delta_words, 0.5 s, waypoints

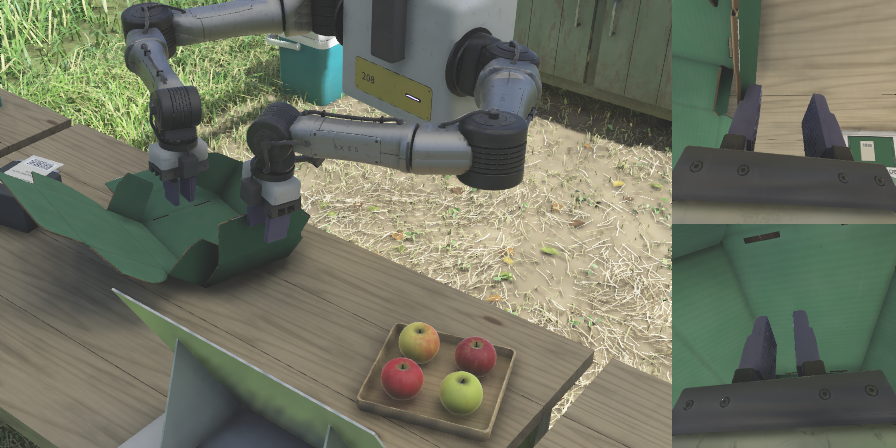R -274 966 1622, -4 100 -3, 81 5 58, 20. L -100 893 1405, -10 99 4, 58 9 -81, 41. Base. Camera 1846, 1 54 84, 100 -1 0

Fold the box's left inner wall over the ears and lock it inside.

R left 1 up 1 near 1 tipaway 0 L right 49 up 6 away 62 tipnear 7 tipleft 2 close 40 B500500500
